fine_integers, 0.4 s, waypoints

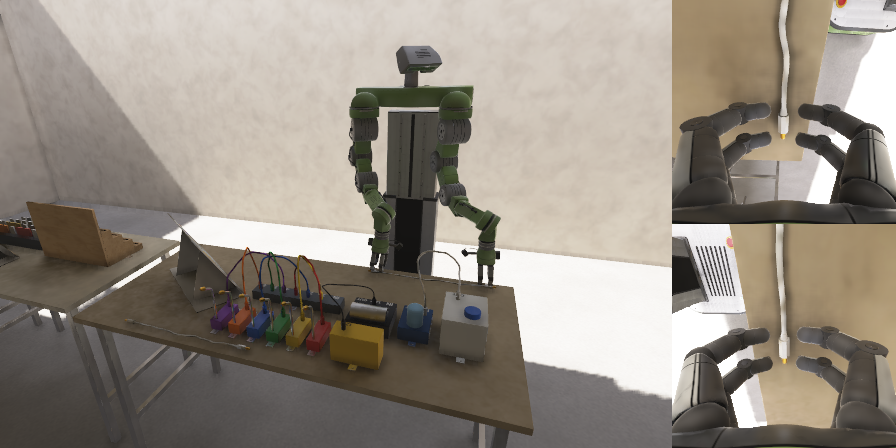R 396 -46 25, 0 -7 -100, 100 3 -1, 26, tips 18 -21 131, 18 21 131, -18 21 131, -18 -21 131. L 385 380 27, 0 6 -100, -100 -3 0, 26, tips 18 21 131, 18 -21 131, -18 -21 131, -18 21 131. Base. Camera 1811 294 827, -87 -32 -38, -34 94 -3
39622,-4619,2528,21552,22177,-842,2607,1835,-2122,13077,1842,2086,13050,-1842,2081,13085,-1842,-2111,13094,38538,38042,2696,-22189,21594,718,2632,1840,2121,13089,1842,-2111,13089,-1842,-2129,13109,-1842,2121,13085,0,0,0

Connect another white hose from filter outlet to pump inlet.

39491,-4100,-331,21542,22179,-732,1296,1834,-1390,13080,1842,1370,13051,-1842,1366,13086,-1842,-1395,13095,38541,37552,-57,-22158,21564,668,1284,1840,1421,13089,1842,-1394,13090,-1842,-1296,13111,-1842,1405,13086,5,7,-1
